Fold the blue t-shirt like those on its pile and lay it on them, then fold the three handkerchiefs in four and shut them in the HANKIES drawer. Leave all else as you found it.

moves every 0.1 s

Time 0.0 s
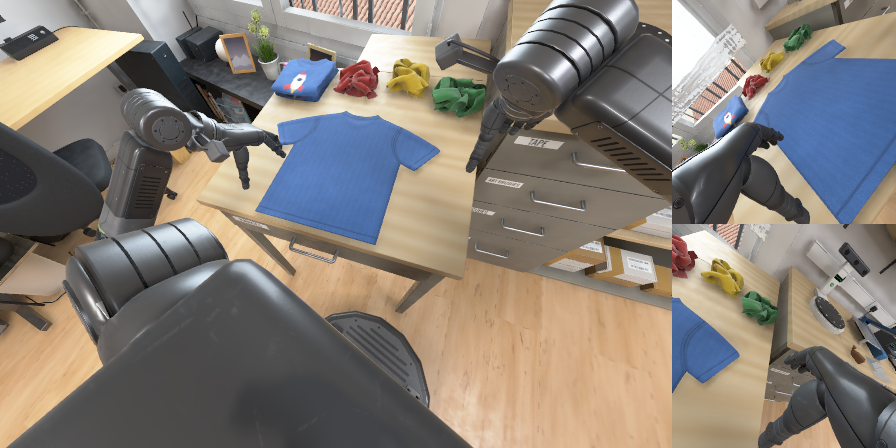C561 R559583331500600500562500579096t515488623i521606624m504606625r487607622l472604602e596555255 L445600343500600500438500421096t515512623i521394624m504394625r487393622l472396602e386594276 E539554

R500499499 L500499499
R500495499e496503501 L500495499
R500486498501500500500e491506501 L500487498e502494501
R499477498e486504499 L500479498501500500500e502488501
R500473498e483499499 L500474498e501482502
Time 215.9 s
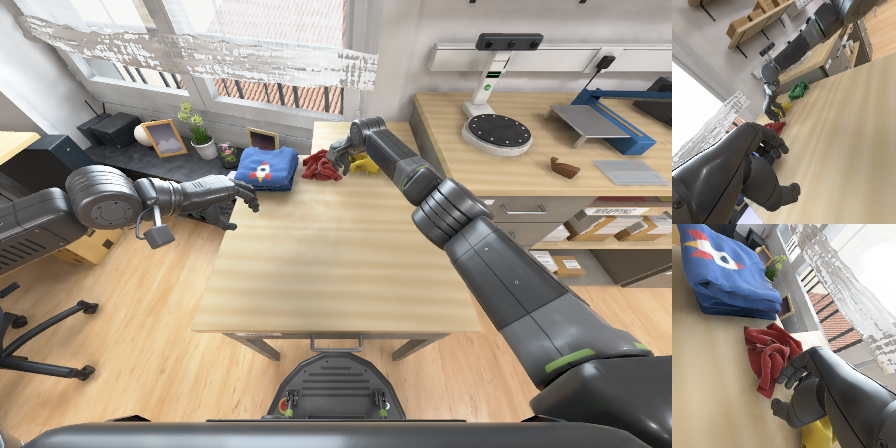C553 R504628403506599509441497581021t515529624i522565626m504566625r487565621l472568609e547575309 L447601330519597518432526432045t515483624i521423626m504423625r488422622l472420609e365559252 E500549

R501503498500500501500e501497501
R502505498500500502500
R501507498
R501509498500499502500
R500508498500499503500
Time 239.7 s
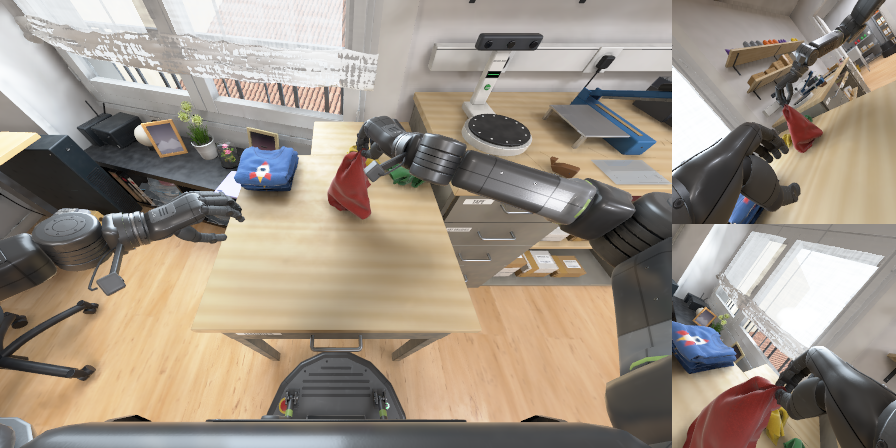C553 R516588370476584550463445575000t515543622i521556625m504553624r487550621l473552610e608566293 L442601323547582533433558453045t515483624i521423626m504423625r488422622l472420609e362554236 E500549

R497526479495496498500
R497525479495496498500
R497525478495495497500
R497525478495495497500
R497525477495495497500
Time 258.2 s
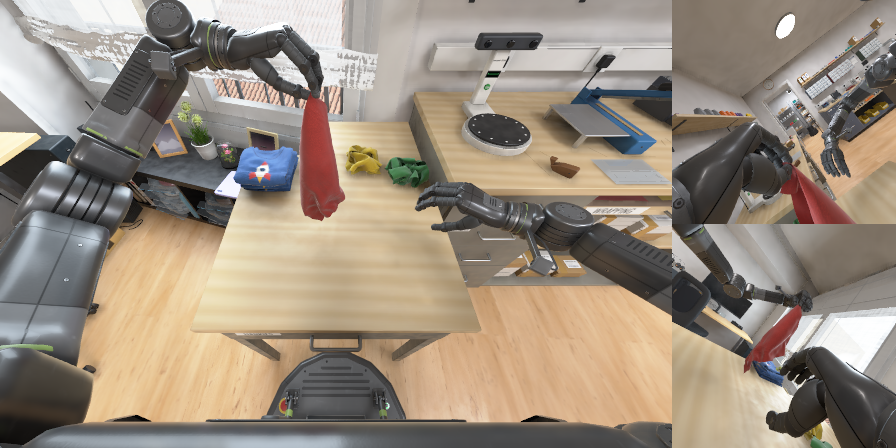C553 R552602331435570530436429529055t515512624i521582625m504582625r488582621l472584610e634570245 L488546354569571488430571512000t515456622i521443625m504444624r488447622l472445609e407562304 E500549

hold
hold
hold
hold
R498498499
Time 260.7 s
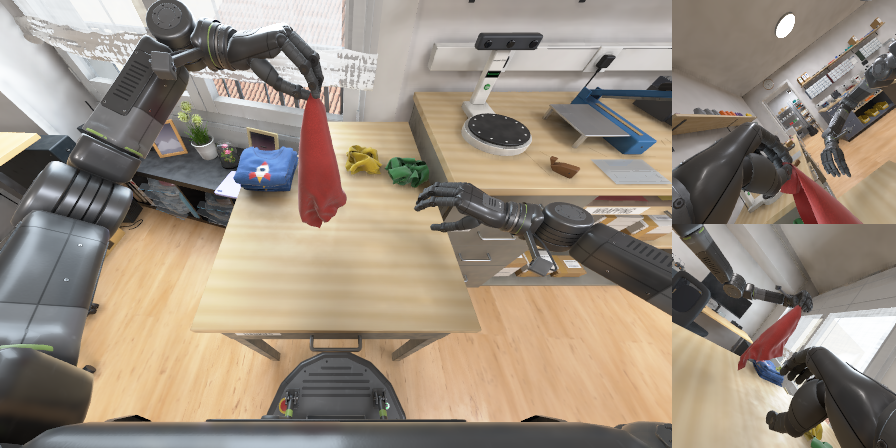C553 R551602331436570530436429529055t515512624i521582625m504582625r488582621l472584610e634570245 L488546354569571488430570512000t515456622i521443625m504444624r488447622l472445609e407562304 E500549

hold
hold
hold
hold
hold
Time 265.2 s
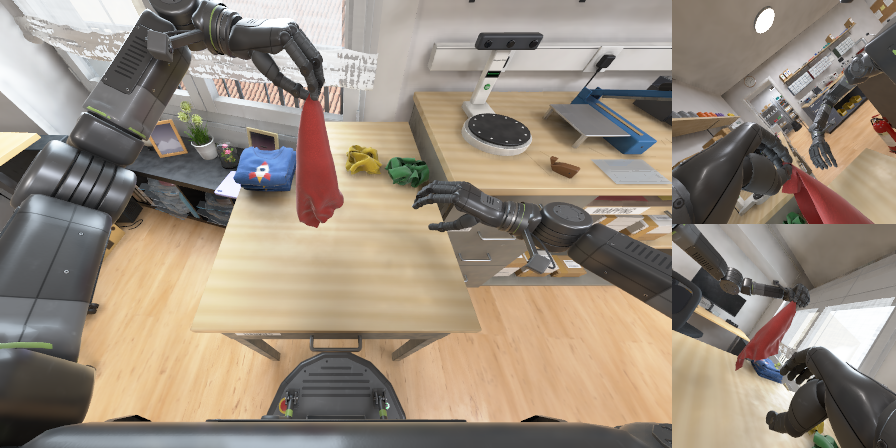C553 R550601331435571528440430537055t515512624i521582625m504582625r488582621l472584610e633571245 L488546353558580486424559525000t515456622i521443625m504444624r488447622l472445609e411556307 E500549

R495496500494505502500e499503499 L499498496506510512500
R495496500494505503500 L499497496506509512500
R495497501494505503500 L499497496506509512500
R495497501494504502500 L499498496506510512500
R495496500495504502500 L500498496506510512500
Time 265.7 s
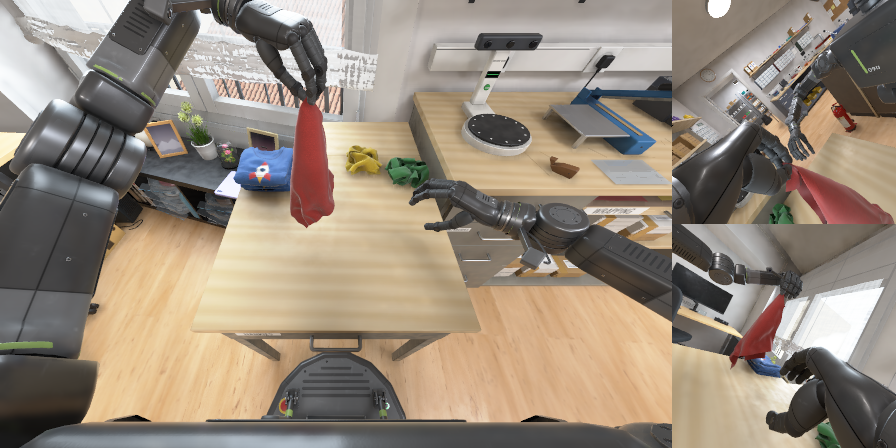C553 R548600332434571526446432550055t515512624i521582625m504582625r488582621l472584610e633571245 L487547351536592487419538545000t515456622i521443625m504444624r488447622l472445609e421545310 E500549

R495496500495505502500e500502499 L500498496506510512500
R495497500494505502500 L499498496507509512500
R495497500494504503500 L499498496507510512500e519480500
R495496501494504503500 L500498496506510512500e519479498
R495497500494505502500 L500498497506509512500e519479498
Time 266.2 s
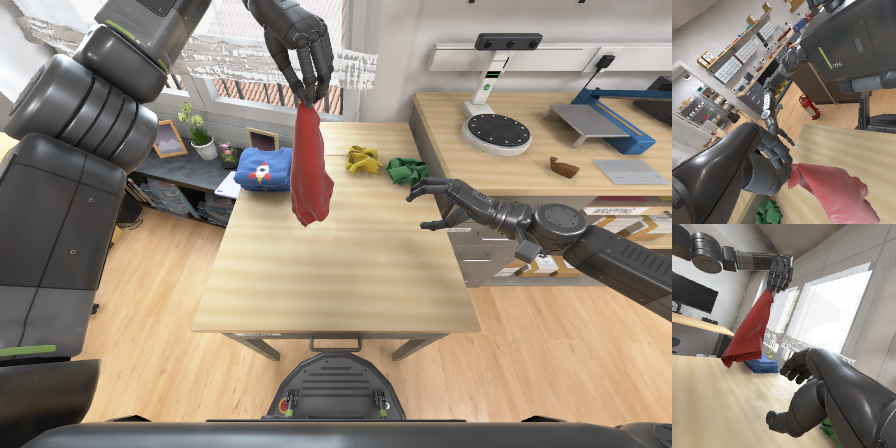C553 R545599333433570523454436562055t515512624i521582625m504582625r488582621l472584610e633571245 L486546350514599494423515562000t515456622i521443625m504444624r488447622l472445609e431535310 E500549

R495496500494505502500e501498500 L500499497506509512500
R495496501494505502500e500502500 L499498496507509511500e513480496
R494497501494504502500e500496504 L499500496509509510500e507481494
R494496500495504502500e501490505 L499498496511509508500e499482493
R495496500494505502500 L499499495512508506500
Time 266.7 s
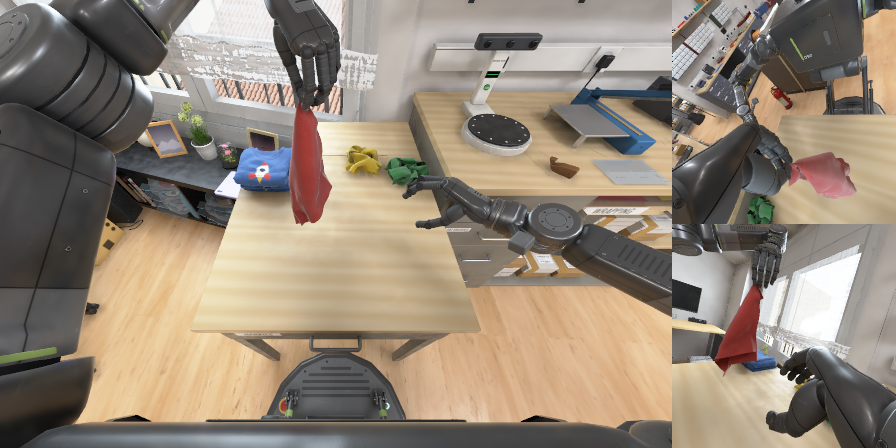C553 R543598333432570521462442572055t515512624i521582625m504582625r488582621l472584610e633569247 L486546350495600509433490574000t515456622i521443625m504444624r488447622l472445609e435525308 E500549

R495497500494505502500 L498499495513508506500
R495496501494504503500 L498499496514508506500e490489494
R495497501494504503500 L498499496513508506500e491486493
R496497500495504502500 L499499495512507505500e490488493
R497497500497503501500 L499499497508504503500e494493496
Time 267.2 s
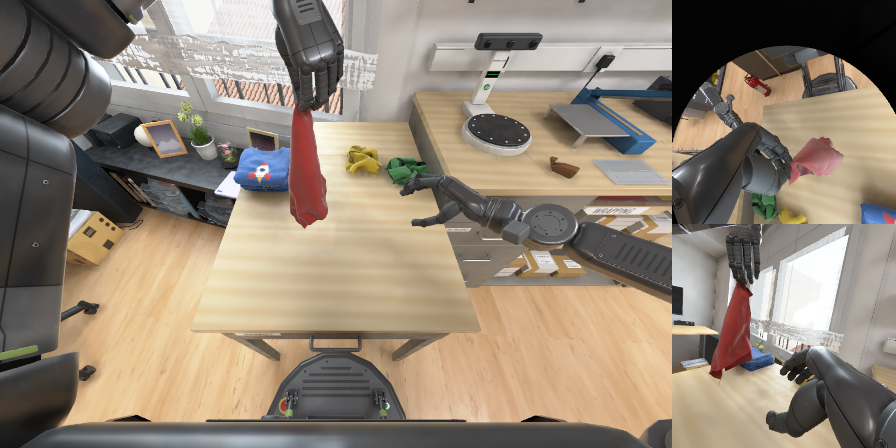C553 R541597334430569519471448580055t515512624i521582625m504582625r488582621l472584610e634563250 L485546349488594533446466577000t515456622i521443625m504444624r488447622l472445609e430519305 E500549

R498498499
hold
hold
L499499498
hold
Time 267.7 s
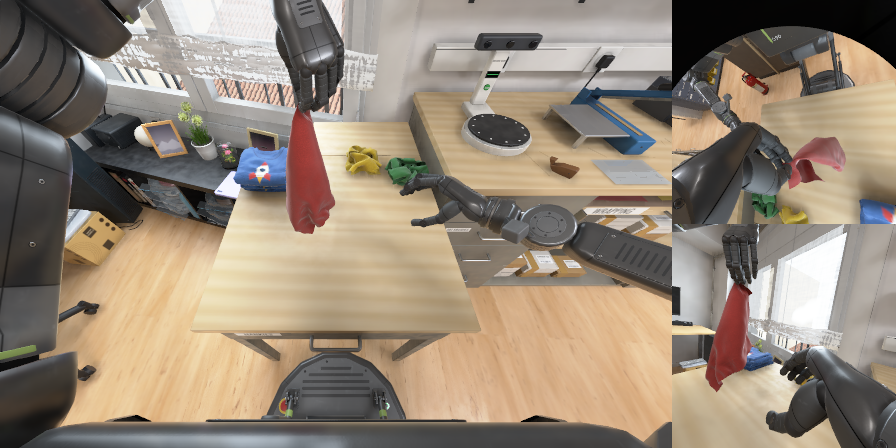C553 R541597334430569519471449581055t515512624i521582625m504582625r488582621l472584610e634561250 L485546349488593533446466577000t515456622i521443625m504444624r488447622l472445609e429519305 E500549

hold
hold
Re500506498
hold
Re500508497
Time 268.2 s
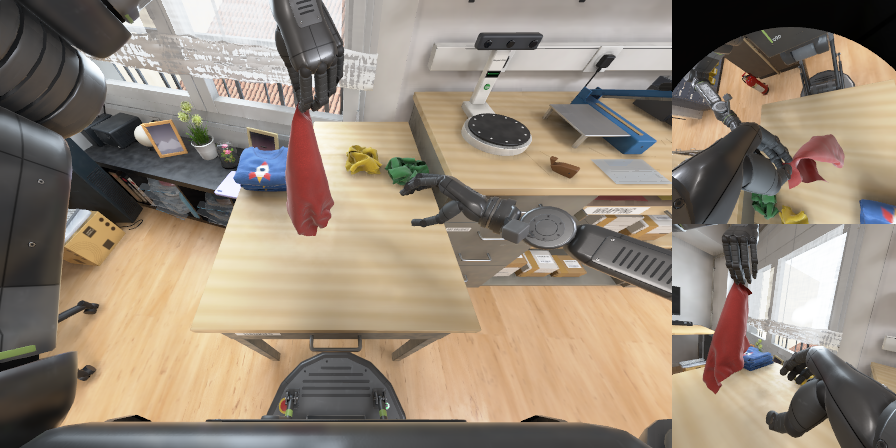C553 R541596334430569519471448581055t515512624i521582625m504582625r488582621l472584610e634563250 L485546349488594533446466577000t515456622i521443625m504444624r488447622l472445609e429519305 E500549

hold
Re499509498
Re499509498 L499499499501501500500
R497499500497502501500e499505500 L499499498505503502500
R495497500495504502500 L498499496510506505500
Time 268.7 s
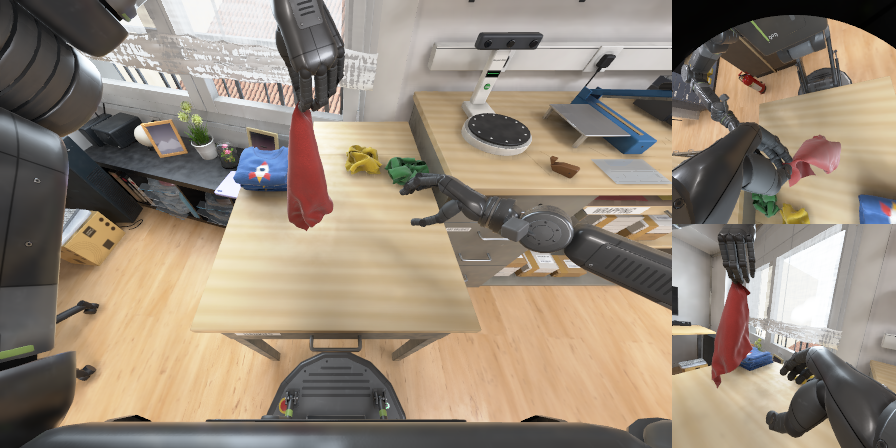C553 R541596334430569519473450583055t515512624i521582625m504582625r488582621l472584610e634566249 L485546349487592538449461577000t515456622i521443625m504444624r488447622l472445609e429519305 E500549

R494496499494504502500e500496504 L498500495513508506500
R494496500494504502500e500498504 L498501495514508506500
R495496501494505502500e499503503 L498500496513508506500
R495497501494505503500 L498499496513508506500
R495497500494505503500 L498501496513508506500
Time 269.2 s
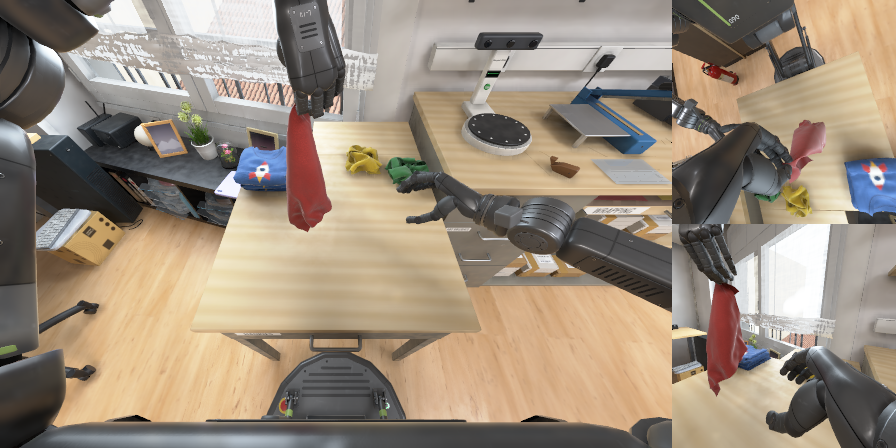C553 R538595335428568517482459589055t515512624i521582625m504582625r488582621l472584610e633567251 L485546348484578561466438571000t515456622i521443625m504444624r488447622l472445609e424515302 E500549

R495496500494505502500 L498501496513508506500
R495497500494505502500 L498500497513508506500
R495497501494505502500 L498500497513508506500e493493494
R495497501494504502500 L498501497513508506500
R495497500494504503500 L498501497513507506500
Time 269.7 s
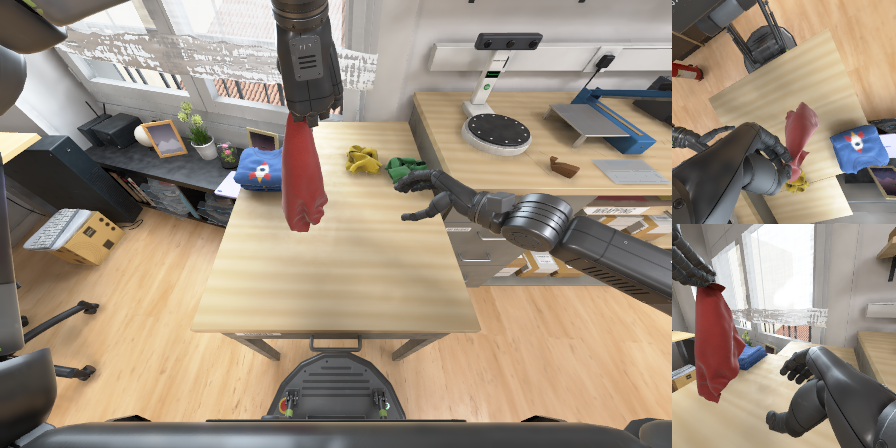C553 R536594336427567515492469595055t515512624i521582625m504582625r488582621l472584610e632571252 L484547348487559580484419557000t515456622i521443625m504444624r488447622l472445609e420513300 E500549

R495497500494505503500 L498501497513508506500
R495497500494505502500 L498500497512508505500
R495496501494504502500 L497500497510510504500
R495496501494504502500 L497500498508512503500
R495497501494505502500 L497500500506514501500
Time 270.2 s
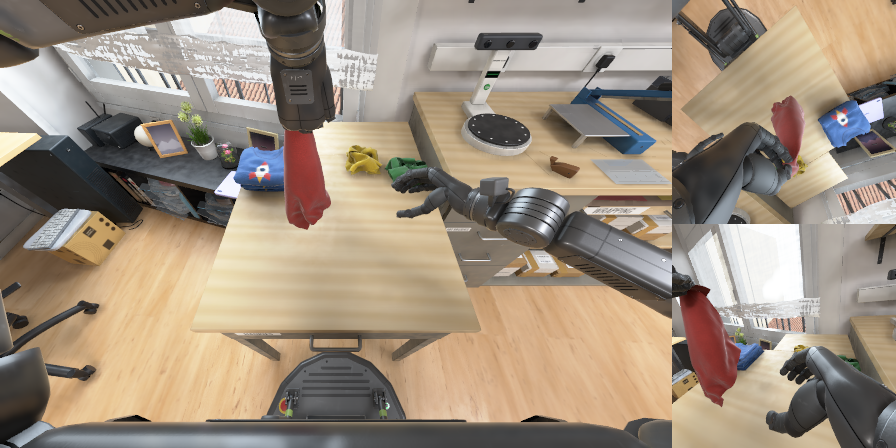C553 R534593336425565514501480598055t515512624i521582625m504582625r488582621l472584610e630573255 L484547347499542591500409542000t515456622i521443625m504444624r488447622l472445609e415512298 E500549

R495497500495505502500 L498500501504515499500e483505495
R495497500495505502500 L498500501502516499500
R495497500494504503500 L498499501502516500500
R495496500494504503500 L498499502502516500500
R495496501494504502500 L498499503502516499500
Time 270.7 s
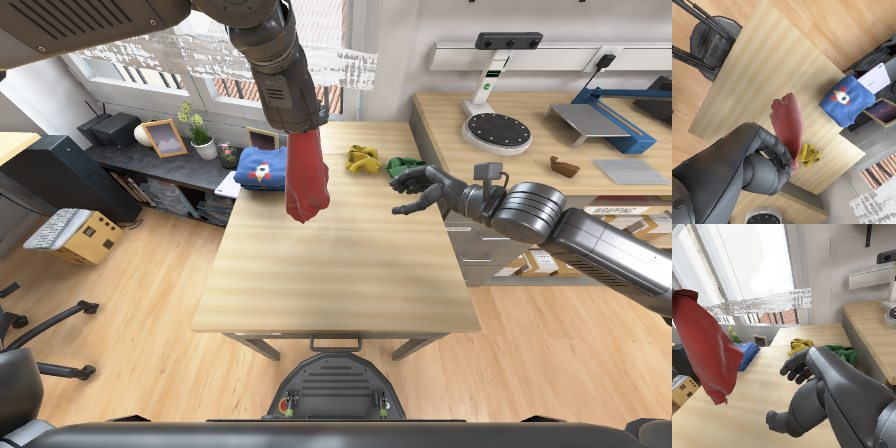C553 R532591337423563514510490599055t515512624i521582625m504582625r488582621l472584610e629576258 L485546349526538589510407536000t515456622i521443625m504444624r488447622l472445609e407516296 E500549

R495497501494505502500 L499499504502517499500
R495497500494505502500 L499500504503516499500
R496497500495504502500 L499500503502513500500
R496497500497502501500 L499499502502510500500
R498498500498501501500
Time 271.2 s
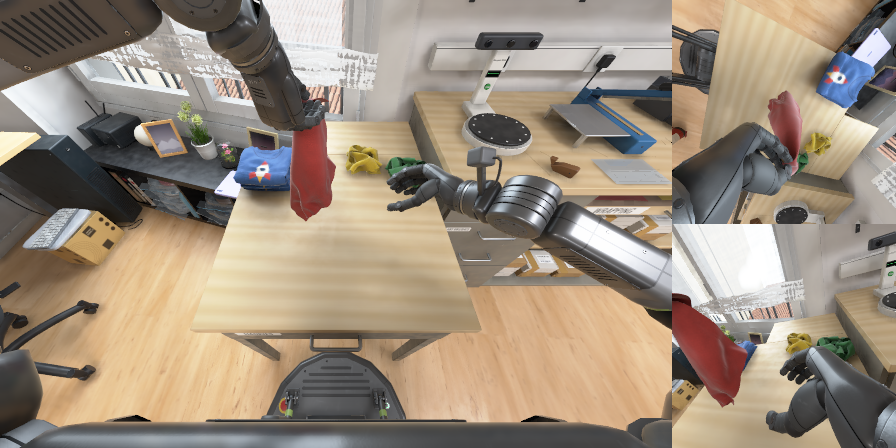C553 R530590337422561514517499599055t515512624i521582625m504582625r488582621l472584610e627578261 L486546351546534582517406529000t515455622i521443625m504444624r488447622l472445609e401522294 E500549

R499499499 L500499499
R500499499500500500500
hold
hold
R499499499
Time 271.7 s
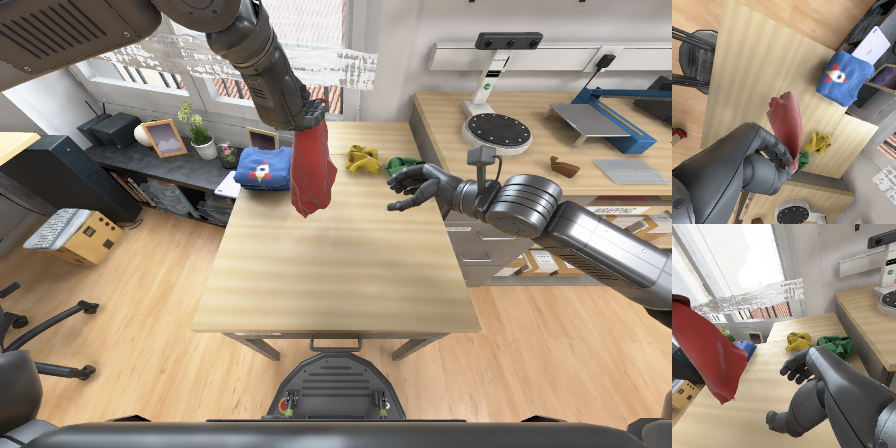C553 R530590337422561513517500599055t515512624i521582625m504582625r488582621l472584610e627578261 L486546350546534582517406529000t515455622i521443625m504444624r488447622l472445609e400522294 E500549

hold
hold
hold
hold
hold
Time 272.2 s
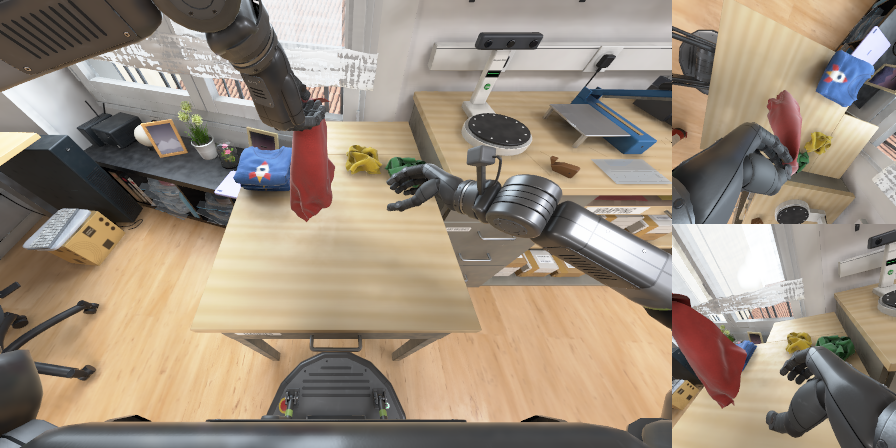C553 R530590337422561513517500599055t515512624i521582625m504582625r488582621l472584610e627578261 L486546350546534582517406529000t515455622i521443625m504444624r488447622l472445609e400522294 E500549

hold
hold
hold
hold
hold
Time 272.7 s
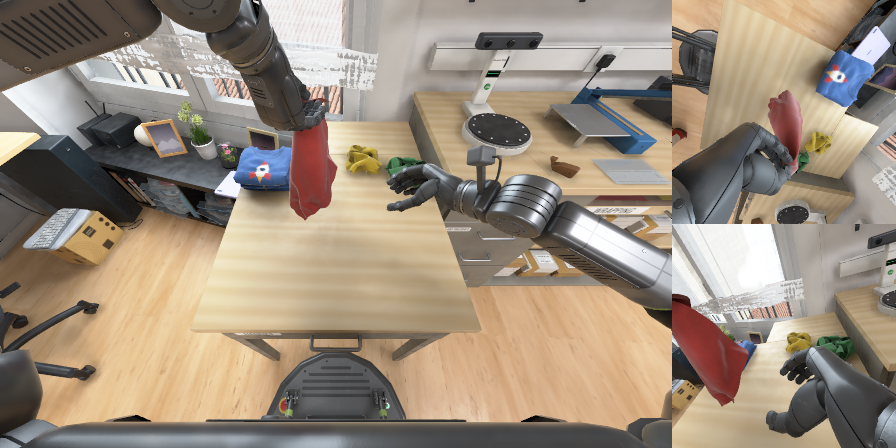C553 R530590337422561513517500599055t515512624i521582625m504582625r488582621l472584610e627578261 L486546350546534582517406529000t515455622i521443625m504444624r488447622l472445609e400522294 E500549

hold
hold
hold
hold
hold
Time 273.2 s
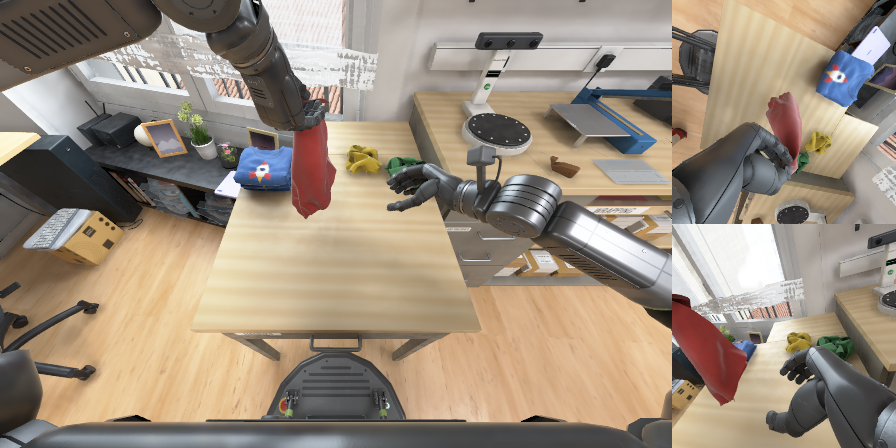C553 R530590337422561513517500599055t515512624i521582625m504582625r488582621l472584610e627578261 L486546350546534582517406529000t515455622i521443625m504444624r488447622l472445609e400522294 E500549

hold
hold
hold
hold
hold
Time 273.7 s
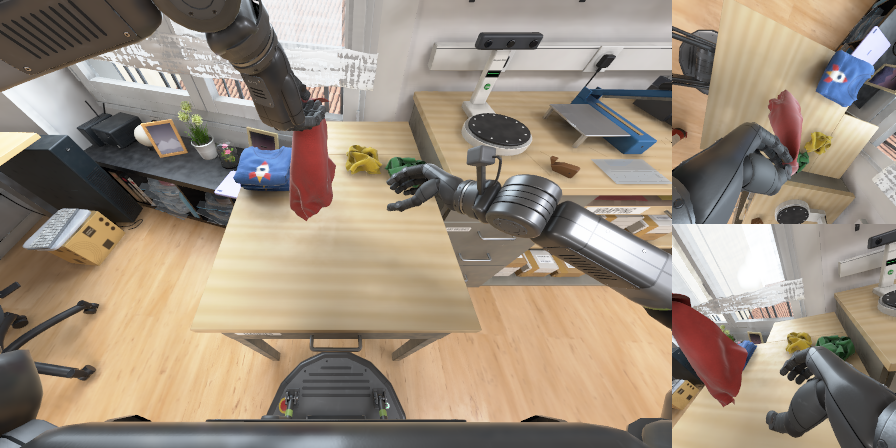C553 R530590337422561513517500599055t515512624i521582625m504582625r488582621l472584610e627578261 L486546350546534582517406529000t515455622i521443625m504444624r488447622l472445609e400522294 E500549

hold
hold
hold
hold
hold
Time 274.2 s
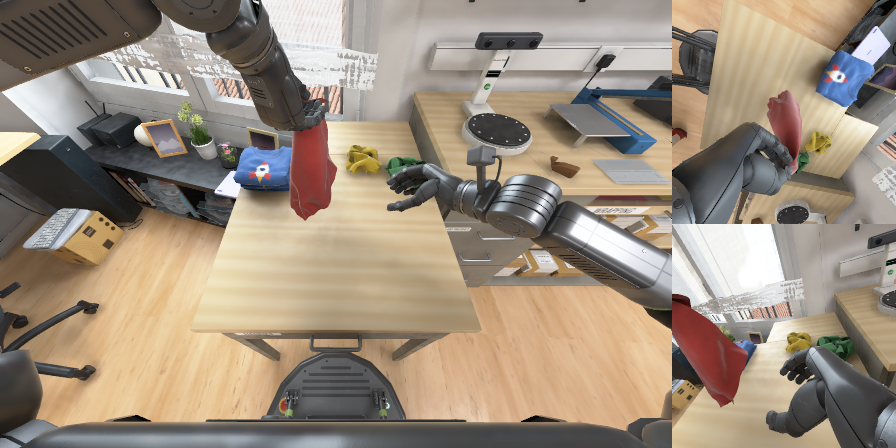C553 R530590337422561513517500599055t515512624i521582625m504582625r488582621l472584610e627578261 L486546350546534582517406529000t515455622i521443625m504444624r488447622l472445609e400522294 E500549

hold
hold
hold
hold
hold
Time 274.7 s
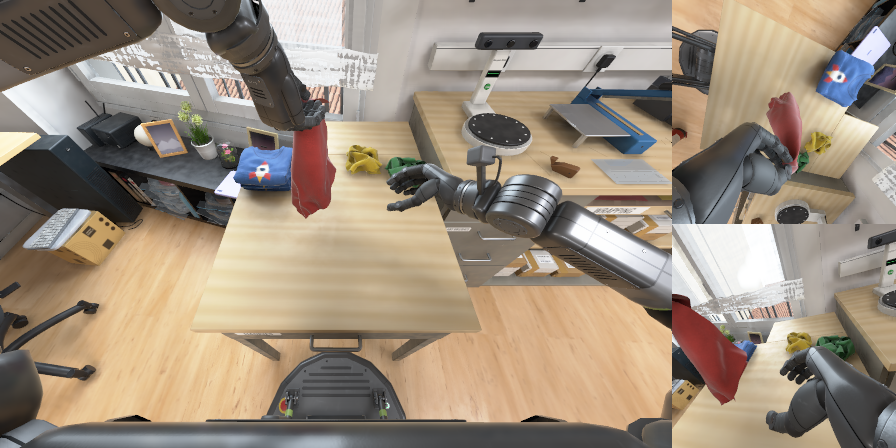C553 R530590337422561513517500599055t515512624i521582625m504582625r488582621l472584610e627578261 L486546350546534582517406529000t515455622i521443625m504444624r488447622l472445609e400522294 E500549

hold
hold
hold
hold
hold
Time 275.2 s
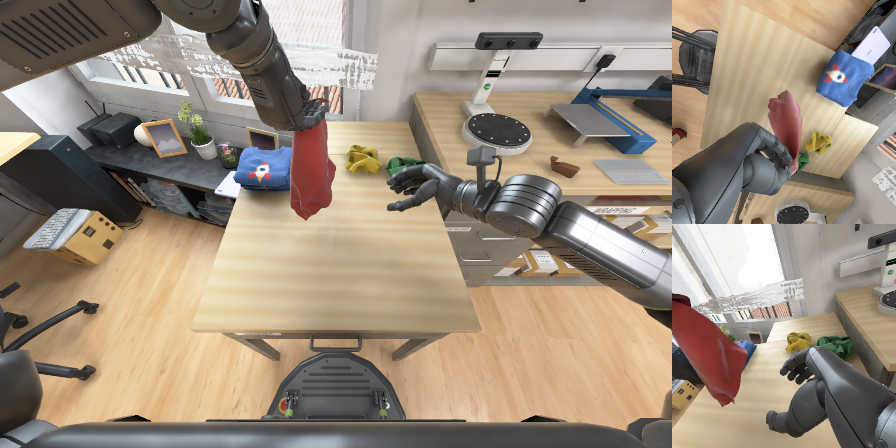C553 R530590337422561513517500599055t515512624i521582625m504582625r488582621l472584610e627578261 L486546350546534582517406529000t515455622i521443625m504444624r488447622l472445609e400522294 E500549

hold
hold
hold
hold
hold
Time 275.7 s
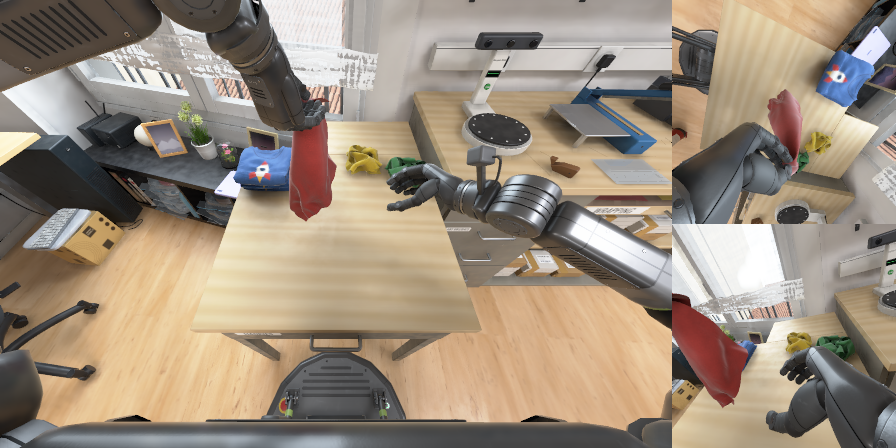C553 R530590337422561513517500599055t515512624i521582625m504582625r488582621l472584610e627578261 L486546350546534582517406529000t515455622i521443625m504444624r488447622l472445609e400522294 E500549

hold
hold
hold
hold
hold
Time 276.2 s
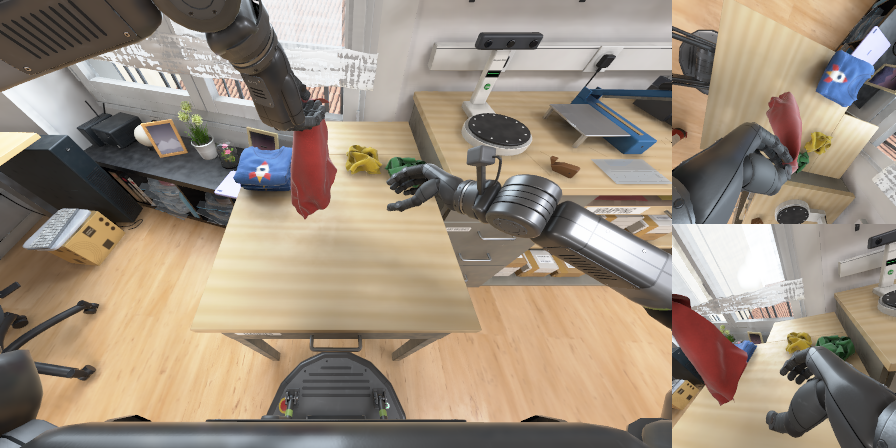C553 R530590337422561513517500599055t515512624i521582625m504582625r488582621l472584610e627578261 L486546350546534582517406529000t515455622i521443625m504444624r488447622l472445609e400522294 E500549

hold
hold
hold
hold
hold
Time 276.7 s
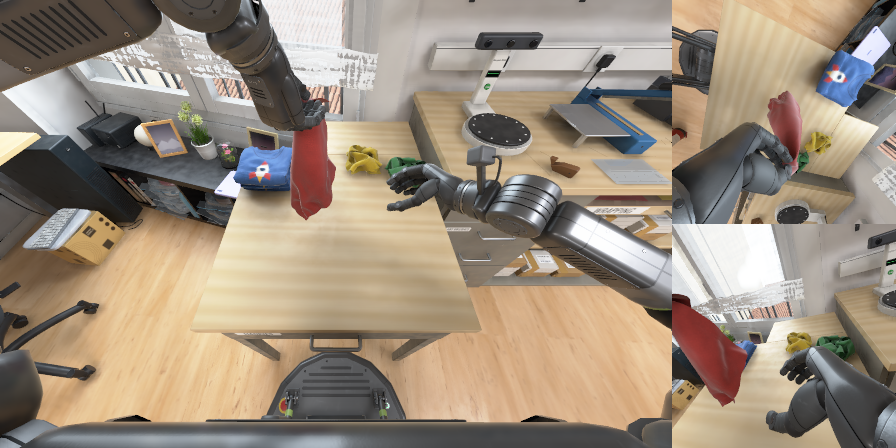C553 R530590337422561513517500599055t515512624i521582625m504582625r488582621l472584610e627578261 L486546350546534582517406529000t515455622i521443625m504444624r488447622l472445609e400522294 E500549

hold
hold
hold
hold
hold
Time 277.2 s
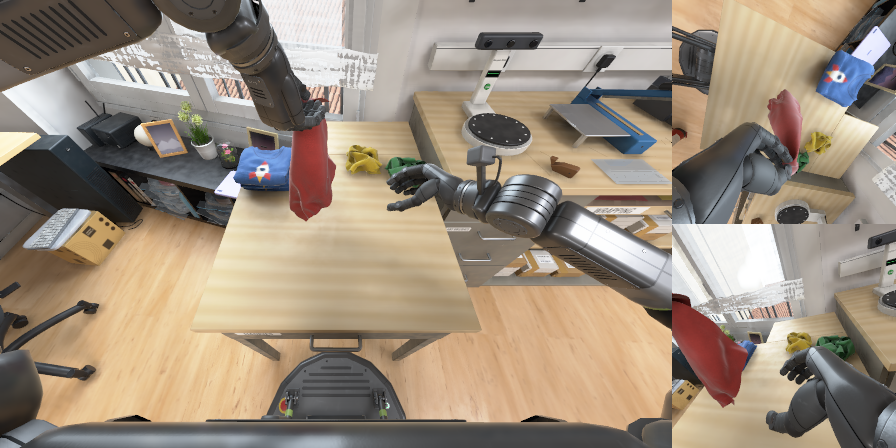C553 R530590337422561513517500599055t515512624i521582625m504582625r488582621l472584610e627578261 L486546350546534582517406529000t515455622i521443625m504444624r488447622l472445609e400522294 E500549

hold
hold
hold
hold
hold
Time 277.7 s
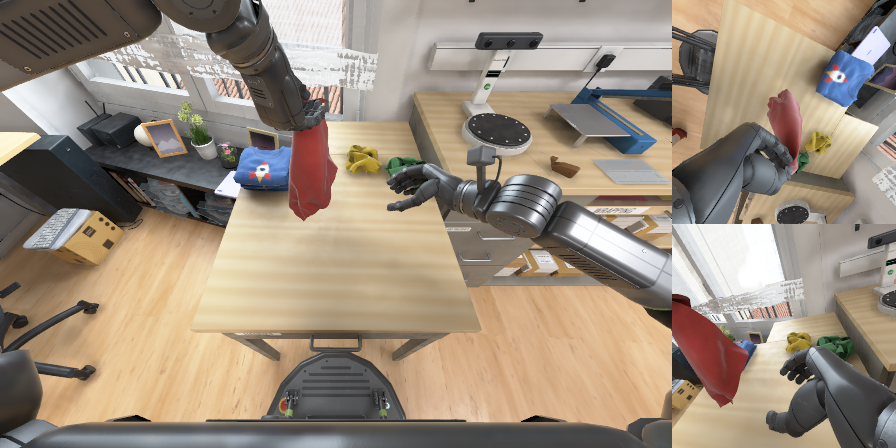C553 R530590337422561513517500599055t515512624i521582625m504582625r488582621l472584610e627578261 L486546350546534582517406529000t515455622i521443625m504444624r488447622l472445609e400522294 E500549

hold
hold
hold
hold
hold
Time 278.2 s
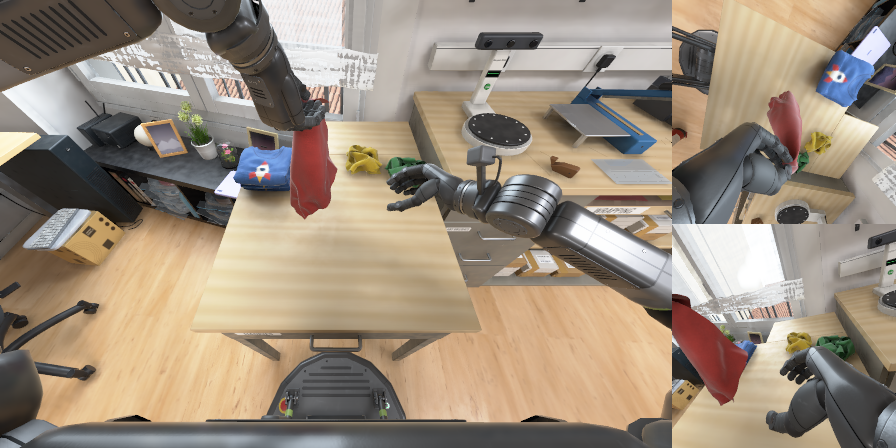C553 R530590337422561513517500599055t515512624i521582625m504582625r488582621l472584610e627578261 L486546350546534582517406529000t515455622i521443625m504444624r488447622l472445609e400522294 E500549

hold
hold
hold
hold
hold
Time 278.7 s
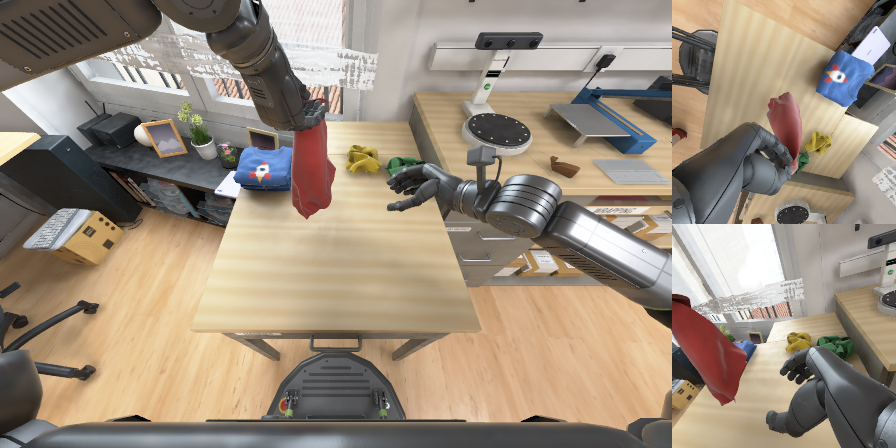C553 R530590337422561513517500599055t515512624i521582625m504582625r488582621l472584610e627578261 L486546350546534582517406529000t515455622i521443625m504444624r488447622l472445609e400522294 E500549

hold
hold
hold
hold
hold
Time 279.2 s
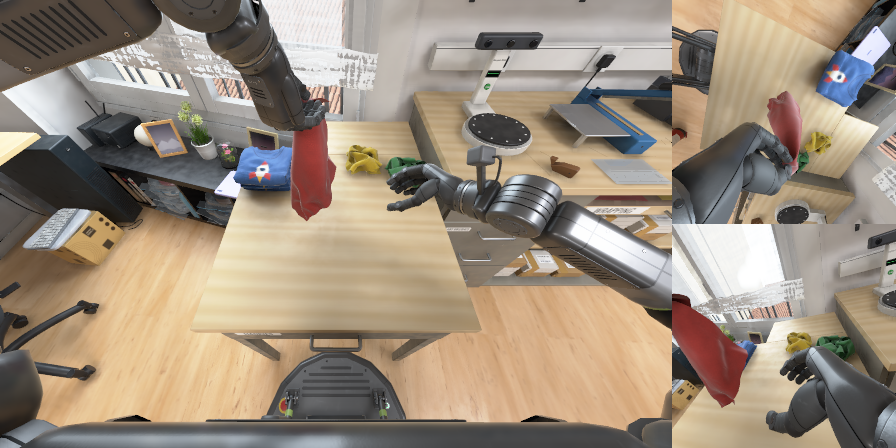C553 R530590337422561513517500599055t515512624i521582625m504582625r488582621l472584610e627578261 L486546350546534582517406529000t515455622i521443625m504444624r488447622l472445609e400522294 E500549

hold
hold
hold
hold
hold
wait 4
